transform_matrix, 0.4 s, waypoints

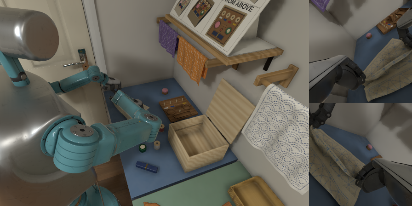R 534 22 14, 1 0 -100, 100 -10 1, 0, tips 16 46 122, 23 55 124, 5 55 123. L 558 215 57, 3 0 -100, -99 10 -3, 0, tips 13 -45 122, 20 -53 125, 4 -52 124. Base. Camera -18 -554 807, 59 46 -67, 63 -78 2
right matrix: 0.098 0.995 0.014 0.534 0.995 -0.098 0.003 0.022 0.004 0.014 -1.000 0.014; gripper: 0.000; thumb: 0.016 0.046 0.122; index: 0.023 0.055 0.124; middle: 0.005 0.055 0.123
left matrix: -0.097 -0.995 0.034 0.558 -0.995 0.097 -0.001 0.215 -0.002 -0.034 -0.999 0.057; gripper: 0.000; thumb: 0.013 -0.045 0.122; index: 0.020 -0.053 0.125; middle: 0.004 -0.052 0.124
base: 0.000 0.000 0.000

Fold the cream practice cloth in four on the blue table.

right matrix: 0.097 0.995 0.009 0.533 0.995 -0.097 0.002 0.022 0.002 0.009 -1.000 0.017; thumb: 0.020 0.074 0.105; index: 0.019 0.035 0.114; middle: 0.005 0.046 0.119
left matrix: -0.096 -0.995 0.033 0.558 -0.995 0.096 -0.001 0.215 -0.002 -0.033 -0.999 0.058; thumb: 0.020 -0.075 0.105; index: 0.020 -0.030 0.113; middle: 0.005 -0.042 0.119
